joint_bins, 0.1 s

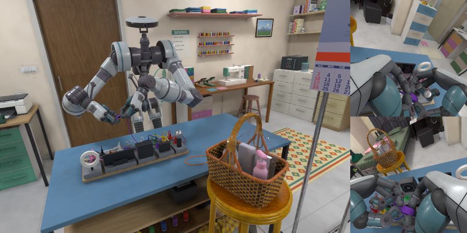R joints 19 46 14 112 83 -75 38, 591 -355 195, -8 79 -60, 97 -6 -22, 10, tips 24 36 133, 26 77 135, 9 56 78. L joints 66 6 -61 105 34 -71 95, 594 -341 213, -21 -74 -63, -97 7 24, 0, tips 24 -47 133, 28 -68 136, 9 -56 78. Torso joints 518. Base. Camera 1637 -511 576, -84 40 -35, 45 89 -4

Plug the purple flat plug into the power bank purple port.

128 128 128 128 128 128 128 23 128 128 128 128 128 128 128 128 128 128 128 128 128 128 128 128 0 128 128 128 128 128 128 128 128 128 128 128 128 128
